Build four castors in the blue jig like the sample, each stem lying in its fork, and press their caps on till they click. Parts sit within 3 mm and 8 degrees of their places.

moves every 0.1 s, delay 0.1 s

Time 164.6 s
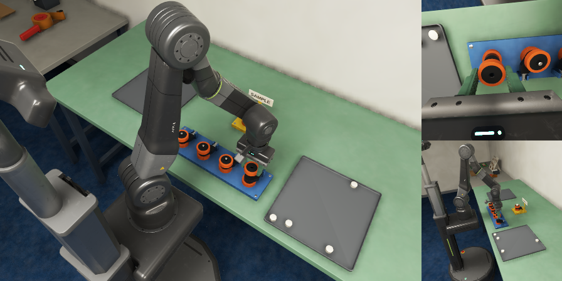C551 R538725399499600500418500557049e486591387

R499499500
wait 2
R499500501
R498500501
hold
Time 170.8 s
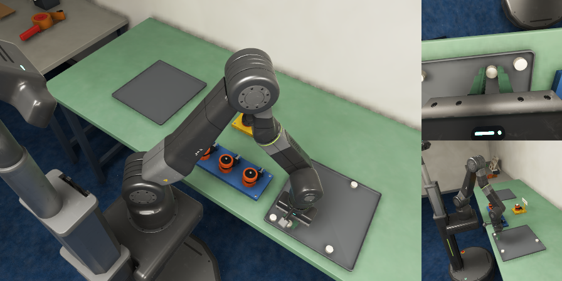C551 R568746361500600500418500557021e522607374

R493469505
R487463511
R476467521
R467476530
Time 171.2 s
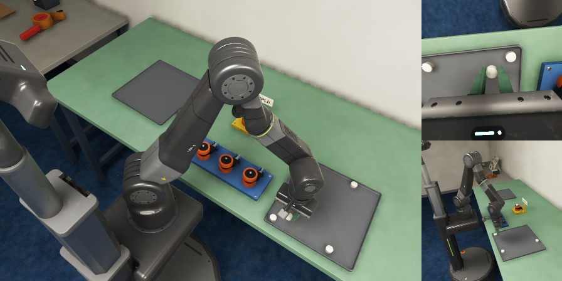C551 R564732364500600500418500557021e507598376

R462486534
R461493535
R460496536
R460497536
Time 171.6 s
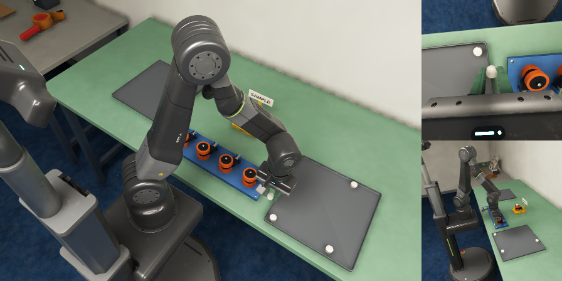C551 R549727377500600500418500557021e495593380

R459497536
R460497536
R460497536
R460497537
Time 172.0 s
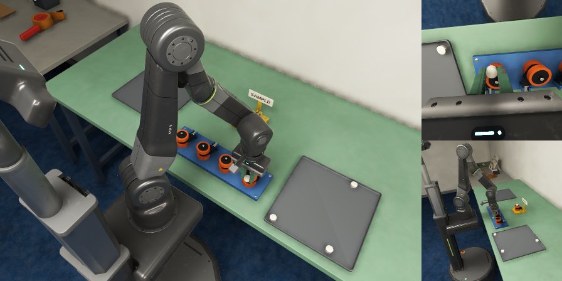C551 R532725393501600500418501557021e482589384

R460497537
R460497536
R460498536
R460498537
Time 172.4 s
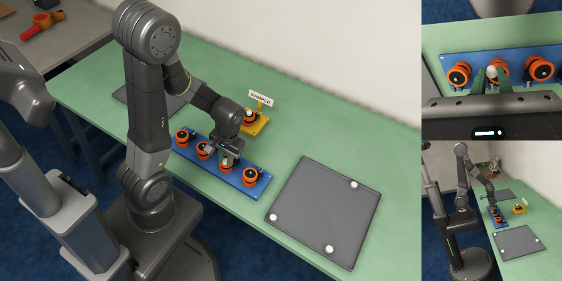C551 R514724408501600499418501557021e471587385

R460497537
R460497537
R460497537
R461498536
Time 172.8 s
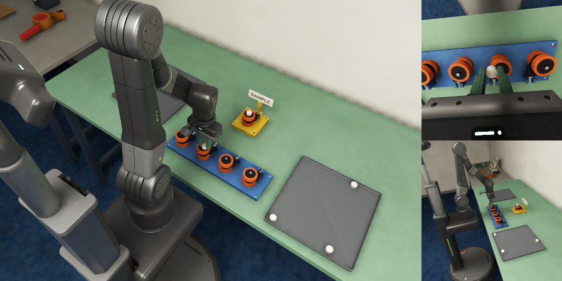C551 R496723424501600500418501557021e463587387

R463500534
R467502532
R476505524
R485506515
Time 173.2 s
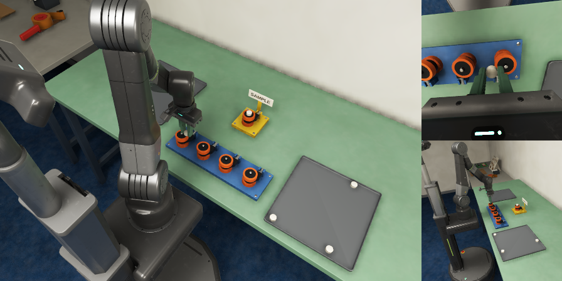C551 R479723440501600500418501557021e458588394

R493504507
hold
hold
hold
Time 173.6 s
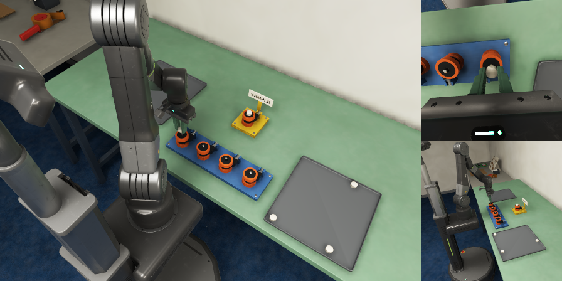C551 R476725443500600500418500557021e458588396

hold
hold
R501500499
hold
R501500500
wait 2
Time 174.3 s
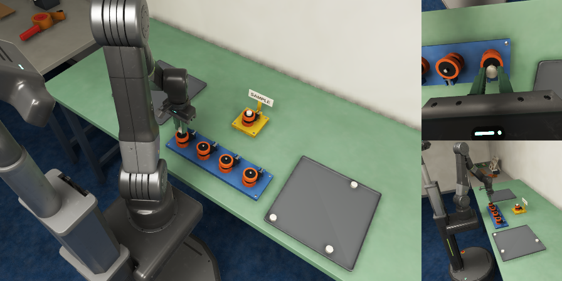C551 R476725443500600500418500557021e458588396

R500505499
R500509499
R500509500
R500507499
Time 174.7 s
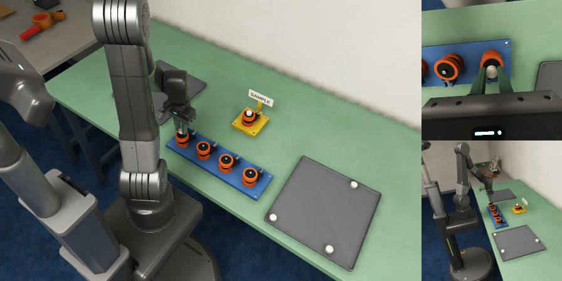C551 R476727443500600500418500557021e458589399

R500506499
R500505499
R500503500
hold
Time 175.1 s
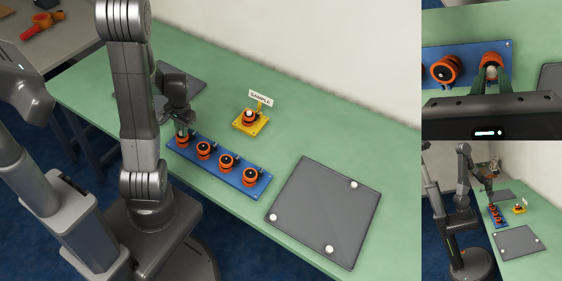C551 R476730443500600500418500557021e458590402

hold
R500500499500500500517
hold
hold
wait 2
